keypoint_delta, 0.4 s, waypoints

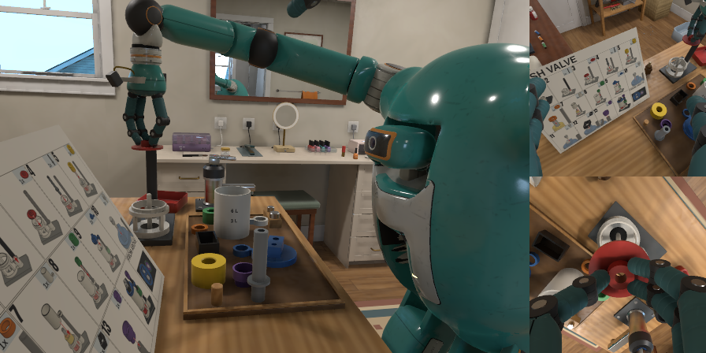R -237 112 767, 0 100 1, -83 -1 56, 16, tips 0 -16 145, 12 17 146, -12 16 146. L 3 -92 364, -77 56 32, 41 4 91, 126, tips 0 75 145, 12 -74 147, -12 -74 147. Base. Camera 333, 1 23 97, 100 -5 0

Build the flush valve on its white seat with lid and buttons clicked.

R500566500487500508511500491t500515494i500487495m500487495 L500500500 B500500500
